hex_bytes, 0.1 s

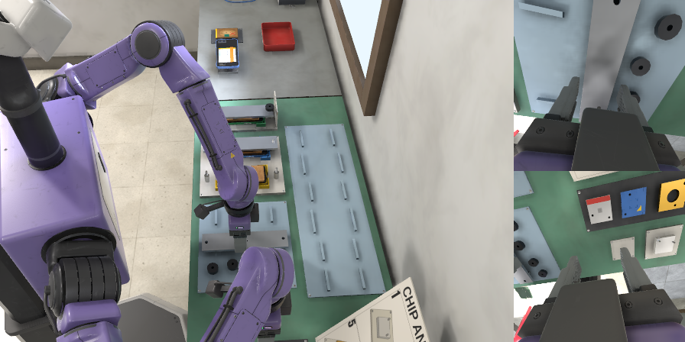R 12 898 384, 0 100 0, 6 0 -100, 63. L -44 1018 669, 0 100 0, 6 0 -100, 61. Base. Camera 1879, 0 76 66, 100 0 0

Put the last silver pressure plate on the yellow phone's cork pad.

80080080080080080053680380482B8008008005A9800800800
